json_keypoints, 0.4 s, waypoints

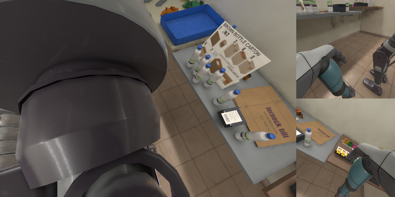R 391 -505 1152, 0 0 -100, 100 0 0, 119, tips 21 -14 152, 30 130 154, 6 130 155. L 91 457 604, -23 -45 -86, -87 49 -2, 90, tips 21 -3 153, 33 -113 155, 9 -113 155. Base. Head 72 69. Camera 70 53 1503, 11 34 -93, 95 -31 0
{"right": {"points": [390.1, -505.5, 1272.5, 321.1, -505.4, 1152.2, 460.1, -505.5, 1152.8], "thumb": [21.3, -13.6, 151.9], "index": [30.0, 129.6, 153.6], "middle": [5.7, 130.3, 154.5]}, "left": {"points": [118.6, 511.2, 707.6, 43.2, 484.0, 602.8, 139.3, 430.4, 605.3], "thumb": [21.5, -2.6, 153.2], "index": [33.5, -113.0, 154.9], "middle": [8.9, -113.3, 154.6]}, "base": [0.0, 0.0, 0.000], "head": [1.251, 1.201]}

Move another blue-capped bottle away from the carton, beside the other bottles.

{"right": {"points": [391.9, -505.4, 1164.7, 320.9, -505.3, 1045.6, 459.9, -505.5, 1043.8]}, "left": {"points": [102.5, 518.6, 600.2, 24.6, 490.3, 497.3, 122.4, 439.0, 496.6], "thumb": [21.5, -2.4, 153.1], "index": [33.4, -113.2, 154.9], "middle": [8.8, -113.4, 154.6]}, "base": [0.2, -0.1, 0.000]}
